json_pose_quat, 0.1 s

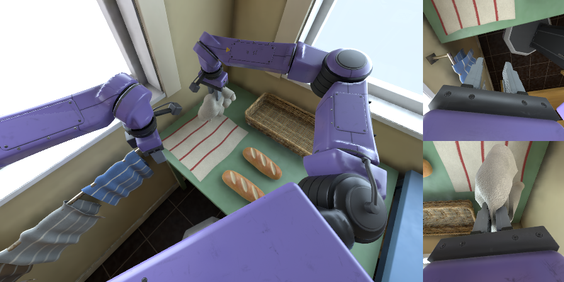R 563 -268 987, 11 -19 -98, 85 53 0, 15. L 386 14 1017, 0 0 -100, -100 0 0, 42. Base. Head -26 57. Camera 113 -30 1433, 49 -23 -84, -44 -90 0
{"right": {"position": [0.563, -0.268, 0.987], "rotation": [0.097, 0.483, 0.869, -0.055], "gripper": 0.015}, "left": {"position": [0.386, 0.014, 1.017], "rotation": [0.001, 0.707, -0.707, 0.001], "gripper": 0.042}, "base": [0.000, 0.000, 0.000], "head": [-0.450, 1.001]}

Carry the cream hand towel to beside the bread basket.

{"right": {"position": [0.593, -0.293, 0.986], "rotation": [0.113, 0.472, 0.872, -0.062], "gripper": 0.009}}
